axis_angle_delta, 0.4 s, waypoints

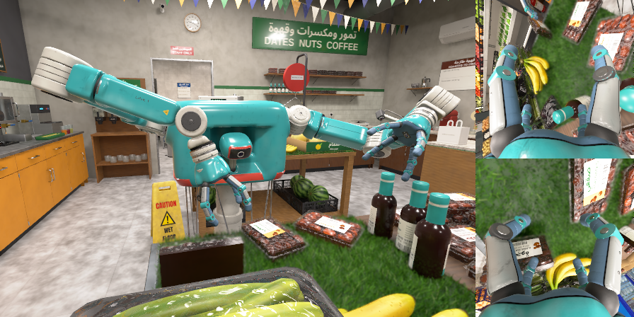R 415 -92 134, 18 32 -93, 66 66 35, 98, tips 0 -54 123, 56 0 123, 0 57 123, -52 0 123. L 458 305 252, 15 -80 -58, -96 2 -27, 126, tips 0 73 123, 73 0 123, 0 -73 123, -73 0 123. Camera 920 -199 369, -94 25 -22, 25 97 0

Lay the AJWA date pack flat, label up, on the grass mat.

right position: 6.4 -5.1 3.0; rotation: -0.77 -0.56 -0.30 13.3; gripper: 9.4; thumb: 0.0 0.1 0.0; index: -0.2 0.0 0.0; middle: 0.0 -0.3 0.0; ring: -0.3 0.0 -0.1
left position: 0.0 0.0 0.0; rotation: 0.34 -0.86 0.38 0.1
